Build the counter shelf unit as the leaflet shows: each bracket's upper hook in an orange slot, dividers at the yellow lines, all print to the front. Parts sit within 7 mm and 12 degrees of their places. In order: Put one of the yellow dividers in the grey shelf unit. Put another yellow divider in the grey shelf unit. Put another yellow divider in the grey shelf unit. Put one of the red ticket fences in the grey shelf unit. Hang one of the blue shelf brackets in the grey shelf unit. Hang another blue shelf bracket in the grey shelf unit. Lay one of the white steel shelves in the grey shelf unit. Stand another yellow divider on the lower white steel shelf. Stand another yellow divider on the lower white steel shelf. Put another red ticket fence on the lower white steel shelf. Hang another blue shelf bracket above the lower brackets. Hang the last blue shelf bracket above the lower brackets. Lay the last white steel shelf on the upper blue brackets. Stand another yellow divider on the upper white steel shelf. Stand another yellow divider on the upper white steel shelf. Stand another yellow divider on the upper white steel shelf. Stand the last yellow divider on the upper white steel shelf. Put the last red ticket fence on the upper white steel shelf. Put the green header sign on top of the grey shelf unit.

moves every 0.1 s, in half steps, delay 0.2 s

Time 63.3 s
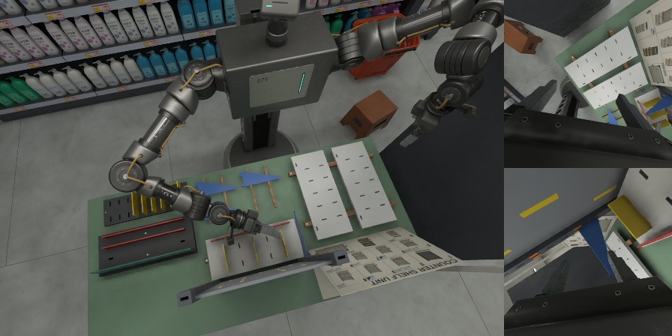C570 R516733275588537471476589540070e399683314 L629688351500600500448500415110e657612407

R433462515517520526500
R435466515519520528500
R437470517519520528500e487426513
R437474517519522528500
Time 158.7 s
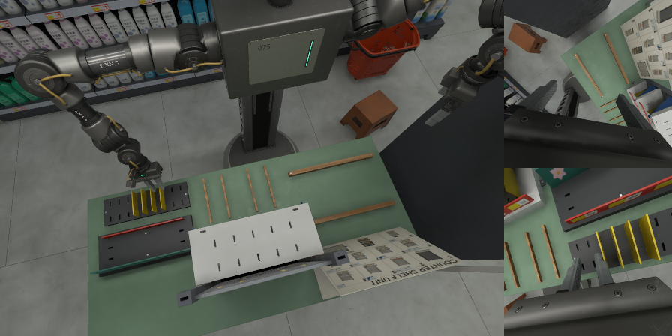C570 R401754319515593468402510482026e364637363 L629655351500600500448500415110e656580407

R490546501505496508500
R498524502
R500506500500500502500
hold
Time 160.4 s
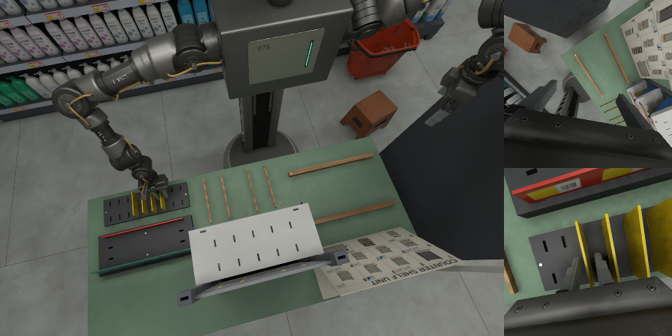C570 R397778319507596473403500477026e367660365 L629655351500600500448500415110e656580407

hold
hold
hold
hold
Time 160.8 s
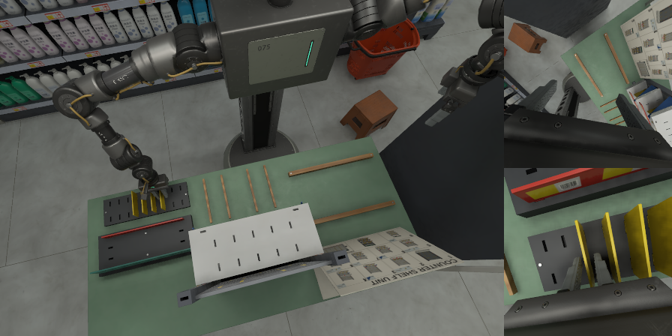C570 R397778319506596473403500477009e367660365 L629655351500600500448500415110e656580407

hold
hold
R500494498
R504472498
R512444497502498498500
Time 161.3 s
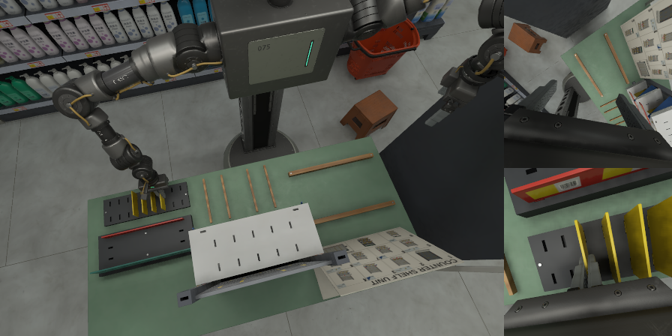C570 R397778319506596473403500477003e367660365 L629655351500600500448500415110e656580407

R534422494503496494500
R557414488505494489500
R575416484507494487500
R584420481508492485500
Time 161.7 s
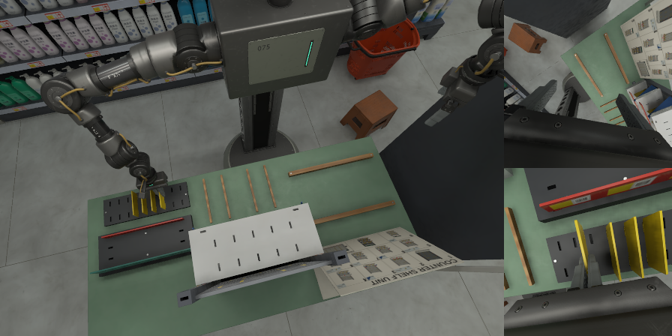C570 R404764317511596474403504475003e365649363 L629655351500600500448500415110e656580407

R588424481508492485500
R591428482508492485500
R593428482508492483500
R595428482508492483500
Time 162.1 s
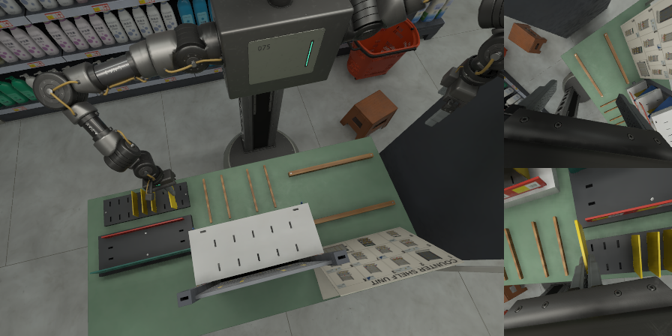C570 R422747314522596480406515470003e366648361 L629655351500600500448500415110e656580407

R595430482508492483500
R597428482508492483500e525546455
R595428484508492483500
R593426484506492485500
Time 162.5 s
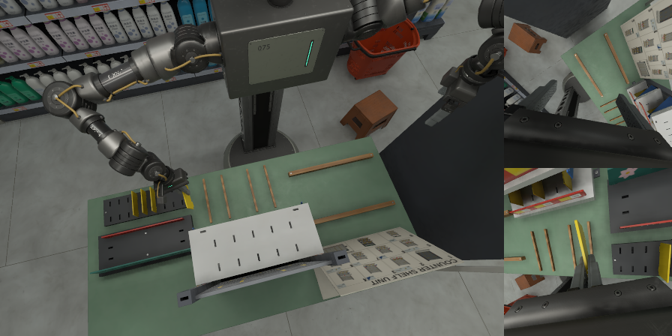C570 R441732310534593487410528466003e369656354 L629655351500600500448500415110e656580407

R591426486506492485500e537518436
R591424488506494485500e537496432
R589424490504494485500e537478432
R589422490504494485500e539468431
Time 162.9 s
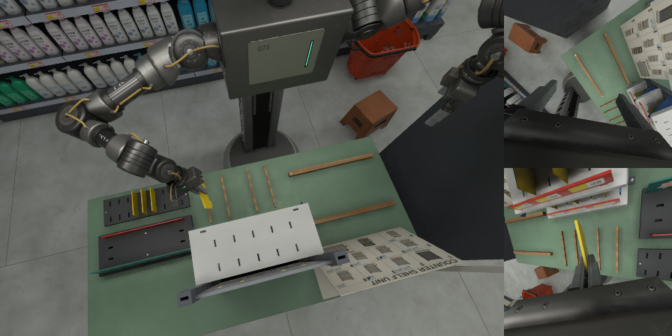C570 R460717307544589493416539463003e377660341 L629655351500600500448500415110e656580407

R587420489503496488500e547462429
R585422485501498492500e547450431
R585422483e558440425
R584424479498502498500e568430424
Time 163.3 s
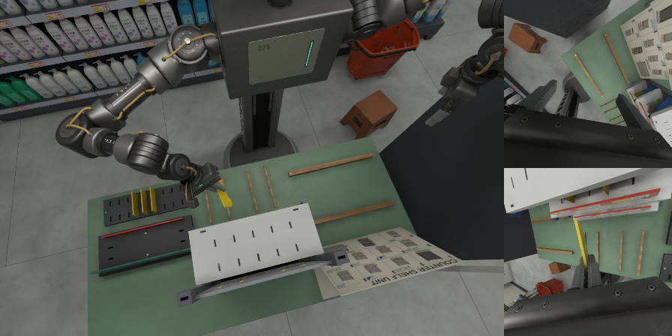C570 R478700305552586496420546462003e387652326 L629655351500600500448500415110e656580407

R585430471496504504500e581420425
R586436461493506509500e593402430
R585446453492508517500e610392434
R585454445490512521500e623384447
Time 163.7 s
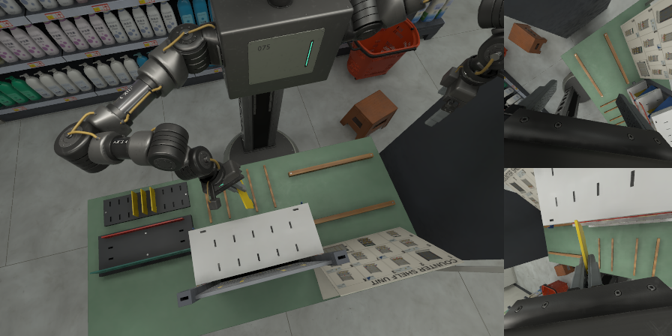C570 R496686299549587493418543463003e403635310 L629655351500600500448500415110e656580407

R582464439489514525500e637380463
R581470431487514528500e651378480
R579484429487514532500e662390495
R579496425487514532500e674408508
